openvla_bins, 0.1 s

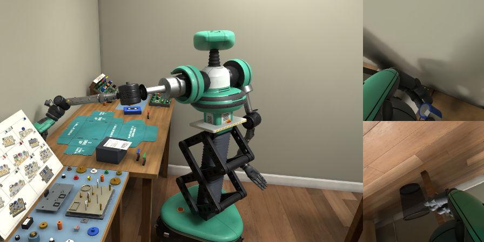R 510 411 1862, 38 41 -83, 55 62 56, 96, tips 15 -12 123, 21 106 124, 4 106 125, -13 107 122, -28 104 102. L -667 109 1320, -16 94 29, 62 -13 77, 18, tips 14 -29 124, 24 -61 126, 7 -63 125, -10 -40 60, -21 -40 54. Base. Camera 1546, 7 -91 -41

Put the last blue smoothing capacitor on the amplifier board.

128 128 128 128 128 128 255 128 128 128 128 128 128 128 128 128 128 128 128 128 128 128 129 124 127 128 128 128 9 128 128 128 128 128 128 128 128 128 128 128 128 128 127 127 128 128 128
